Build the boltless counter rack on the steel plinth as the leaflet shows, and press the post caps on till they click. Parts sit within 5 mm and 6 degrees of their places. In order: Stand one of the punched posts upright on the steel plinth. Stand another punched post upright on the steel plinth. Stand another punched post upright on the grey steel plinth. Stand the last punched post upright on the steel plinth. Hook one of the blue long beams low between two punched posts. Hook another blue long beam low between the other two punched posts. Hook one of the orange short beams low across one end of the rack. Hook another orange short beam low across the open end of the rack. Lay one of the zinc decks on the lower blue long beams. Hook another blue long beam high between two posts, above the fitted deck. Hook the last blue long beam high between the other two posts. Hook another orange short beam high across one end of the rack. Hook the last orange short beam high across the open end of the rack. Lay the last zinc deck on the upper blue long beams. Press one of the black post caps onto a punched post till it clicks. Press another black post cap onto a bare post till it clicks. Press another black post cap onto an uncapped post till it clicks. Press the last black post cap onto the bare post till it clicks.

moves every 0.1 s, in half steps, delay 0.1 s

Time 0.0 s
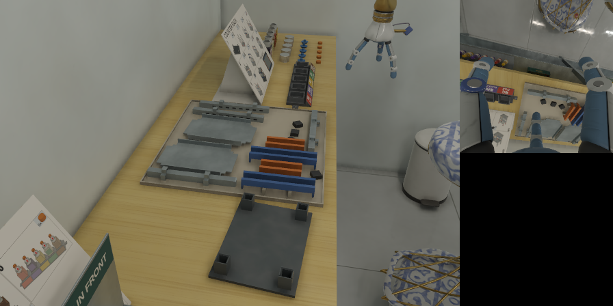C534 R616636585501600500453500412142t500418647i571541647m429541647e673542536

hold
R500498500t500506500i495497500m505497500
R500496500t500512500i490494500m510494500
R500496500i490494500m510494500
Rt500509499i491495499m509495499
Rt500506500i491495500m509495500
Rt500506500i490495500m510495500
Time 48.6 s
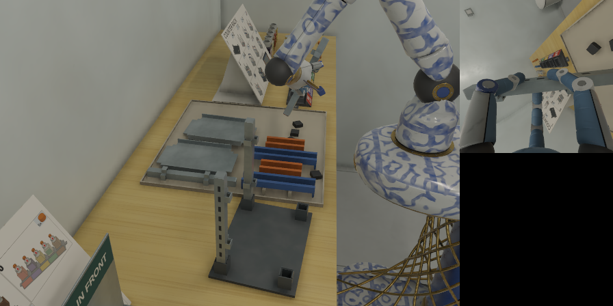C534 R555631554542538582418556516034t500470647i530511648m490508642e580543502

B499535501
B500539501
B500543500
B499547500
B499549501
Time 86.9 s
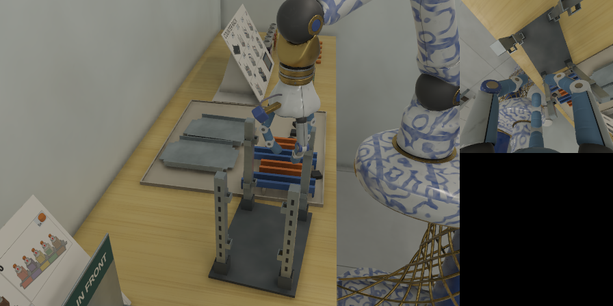C534 R528614430502600505465496593034t500475647i521512646m478513647e594537473

R502498597503432495500
R503500586503430495500
R500500578500428496500
R500500578500428496500
R502500579501430494500
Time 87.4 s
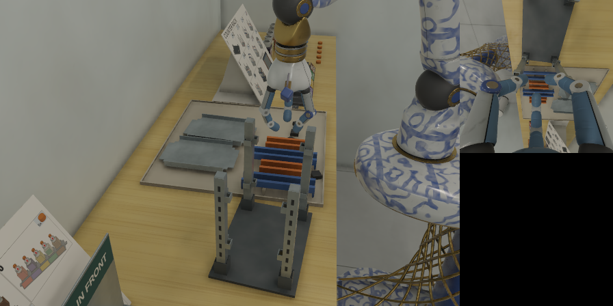C534 R528613455503600506414499552034t500475647i521512646m478513647e601533483

R502504574501430494500
R501520563500430496500
R501540549500430496500
R500566533500430496500
R499584520500430496500
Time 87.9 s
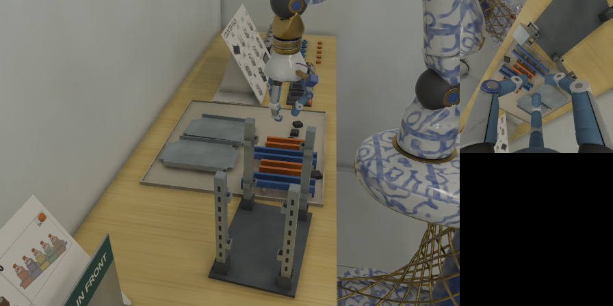C534 R529620472503600507401504488034t500475647i521512646m478513647e601532487

R500594513500428496500
R500594513500430496500
R500594513500430496500
R500594513499430497500
R502596514499430497500
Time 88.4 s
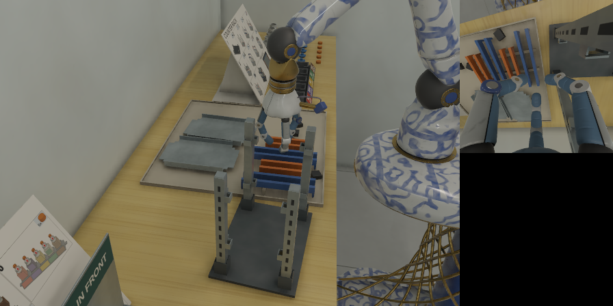C534 R529646476503600509431509429034t500475647i521512646m478513647e590537488

R502592514499430497500
R500582513499438497500
R500566509499450497500
R502538505498472499500
R501510503500492500500
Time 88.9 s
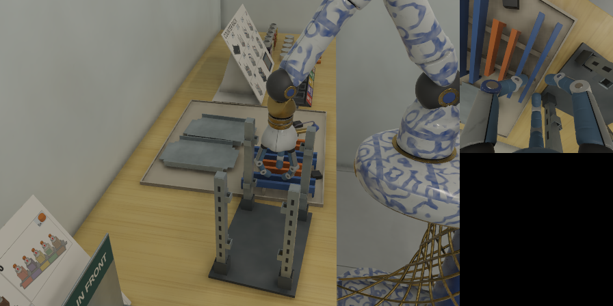C534 R529668480502600509480509403034t500475647i521512646m478513647e578543491

R500498500
hold
hold
hold
hold
R502514501t500505500i496498500m504498500
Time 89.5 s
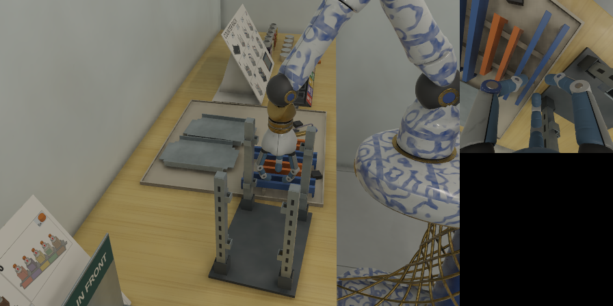C534 R529668480502600509481509402034t500475647i521512646m478513647e578543490

R503528499
R502530501t500501500i499500500m501499500
R503526504t500508497i490494496m510494496
R503524504t500501500i499499500m501499500
R501524503t500506498i493496497m507496497
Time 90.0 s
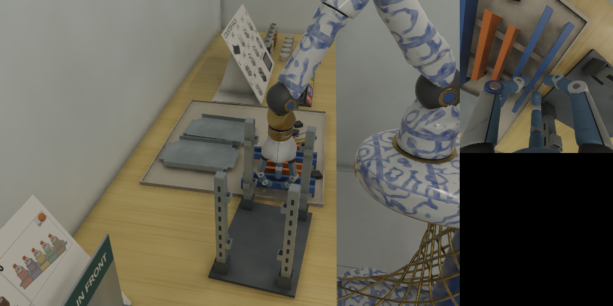C534 R530675480502600509481509402020t500482645i515509645m484509645e574547490

R500514500t500497502i503502502m497502502
Rt500498501
Rt500497501
Ri502501501
Rt500503500i498499500m502499500
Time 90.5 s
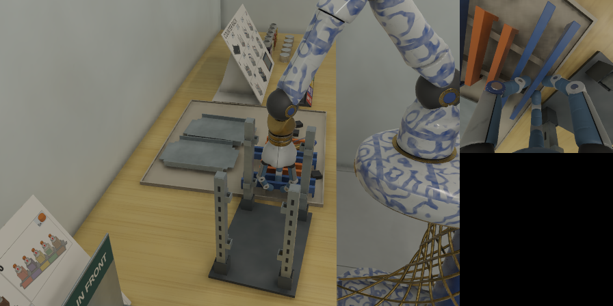C534 R530678480502600509480509402024t500480647i517510647m483510647e573548489

Rt500505500i496497500m504497500
Rt500505500
Rt500505500i496497500m504497500
Rt500500499i495497500m505497500
Rm505497500
Rt500500499i495496499m506497499
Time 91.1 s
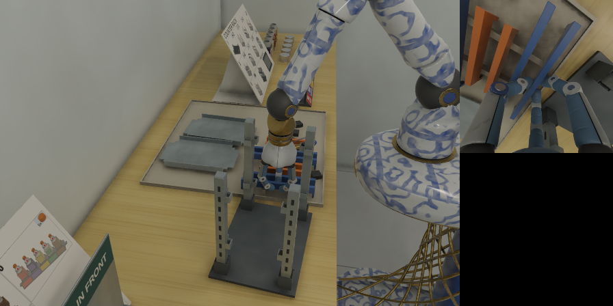C534 R530678480502600509480509402014t500484647i512508647m488508647e573548489

Rt500501500i494496499m506496499
Rt500501500m501499499
Ri495496500
Rt500509496i491494494m509494494
Rt500517492i483489487m519488487
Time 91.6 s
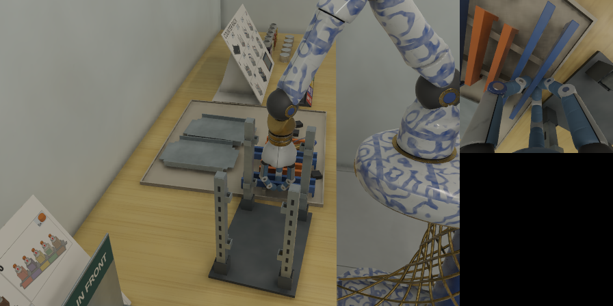C534 R530678480502600509480509402009t500482647i507505648m491506647e573548489

Rt500523487i477485479m526484480
hold
Ri477485480
hold
hold
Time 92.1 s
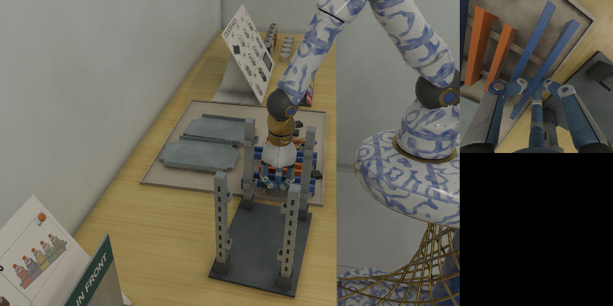C534 R530678480502600509480509402004t500484646i505504646m495504645e573548489

R500486500
R500470500
R502450501
R500434500500498500500
R500416500500494500500
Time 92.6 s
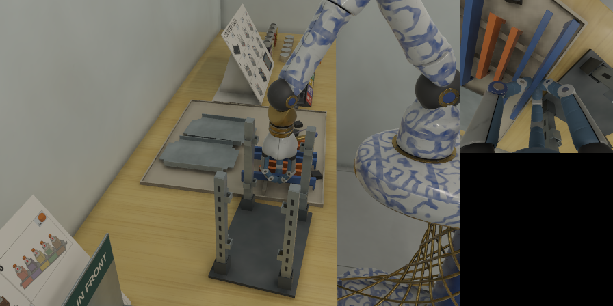C534 R530667480502600509481509402004t500484646i505504646m495504645e579543491

R499404497500490500500
R499396493500484500500
R495388491500480500500
R495386491501478498500
R495384491499478497500
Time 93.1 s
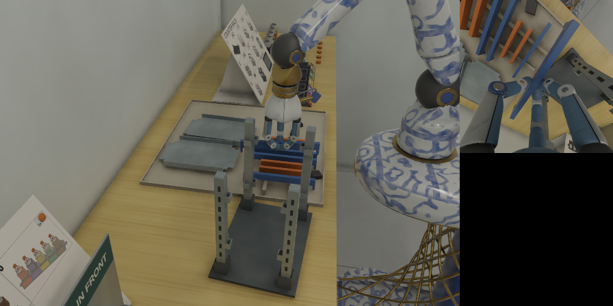C534 R529638478500600509496509400004t500484646i505504646m495504645e597534492

R496386489498478499500
R495388487500476500500
R489394472501468498500
R479410450501458498500
R466448424500446500500
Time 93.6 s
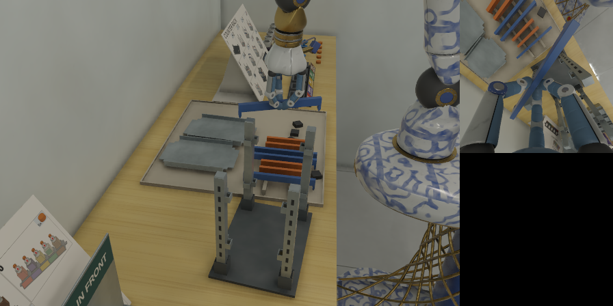C534 R526610471497600508524509403004t500484646i505504646m495504645e604531491

R458480402500438500500
R454496393500436500500
R456500397498436499500
R462502408497432501500
R468508423498432504500
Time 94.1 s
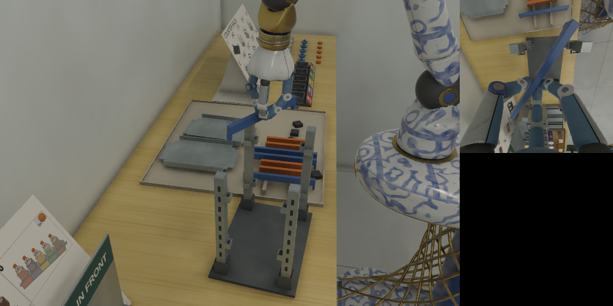C534 R515607445494600505575508435004t500484646i505504646m495504645e587538485

R478524445498434504500
R484546464497438501500
R490576484497462501500
R497600496499488502500
R500606500
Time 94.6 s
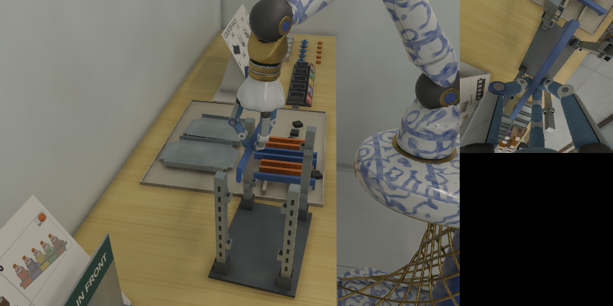C534 R511623436492600502595508471004t500484646i505504646m495504645e579543484

R500596500
R499568502
R501542503
R501538503
R497550501
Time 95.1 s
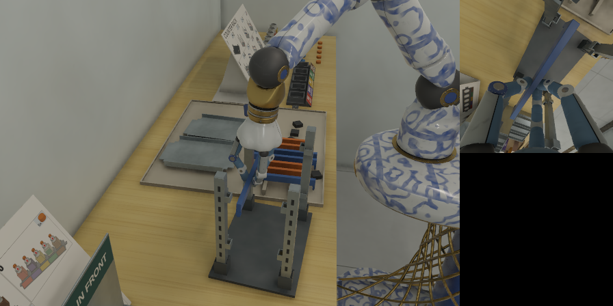C534 R511641436492600502595508471004t500484646i505504646m495504645e574547483

R492558503
R492558503
R495538502
hold
hold
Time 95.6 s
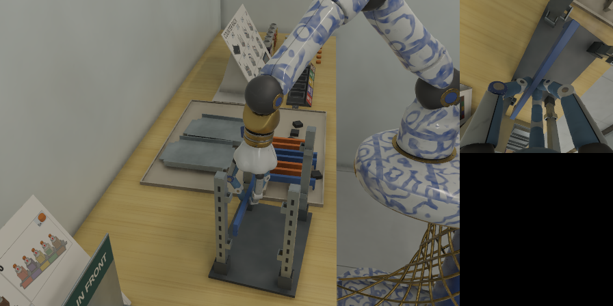C534 R509653437492600502595508471004t500484646i505504646m495504645e569551482

hold
hold
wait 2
R488500506499492497500
R478500509498484495500
R481500513498486495500
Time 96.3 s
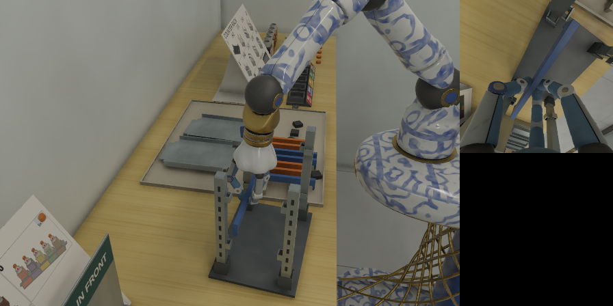C534 R508653437493600501597507475004t500484646i505504646m495504645e567553484

R489498513
R491500509501506498500
R487502505501514498500
R488508503500512500500
R491510500499510502500
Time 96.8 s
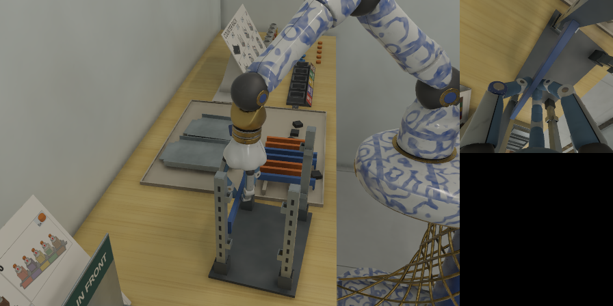C534 R504653439496600500596504473004t500484646i505504646m495504645e565555484

R496514498
R499518497
R500518500
R502516501
hold
